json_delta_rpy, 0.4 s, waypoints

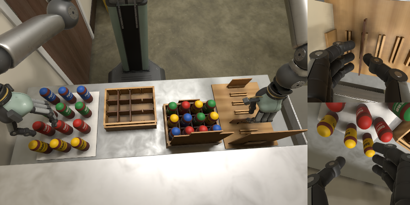R 649 -273 213, 22 18 -96, -59 81 1, 48, tips 0 -33 145, 23 32 146, 0 32 146, -23 32 146. L 636 491 107, 17 0 -99, -98 2 -17, 14, tips 0 17 145, 23 -15 147, 0 -15 147, -23 -15 147. Base. Camera 832 68 769, -39 4 -92, 8 100 1

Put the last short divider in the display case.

{"right": {"position": {"x": 0.0, "y": -0.1, "z": 0.0}, "thumb": {"thumb_x": 0.0, "thumb_y": 0.1, "thumb_z": 0.1}, "index": {"index_x": 0.0, "index_y": 0.4, "index_z": 0.7}, "middle": {"middle_x": 0.0, "middle_y": 0.4, "middle_z": 0.7}, "ring": {"ring_x": 0.0, "ring_y": 0.4, "ring_z": 0.7}}, "left": {"position": {"x": -0.1, "y": 1.4, "z": -46.7}, "rotation": {"roll": -0.1, "pitch": 0.1, "yaw": 0.5}, "thumb": {"thumb_x": 0.0, "thumb_y": 0.8, "thumb_z": 0.0}, "index": {"index_x": 0.0, "index_y": -0.8, "index_z": 0.0}, "middle": {"middle_x": 0.0, "middle_y": -0.5, "middle_z": 0.0}, "ring": {"ring_x": 0.0, "ring_y": -0.8, "ring_z": 0.0}}}
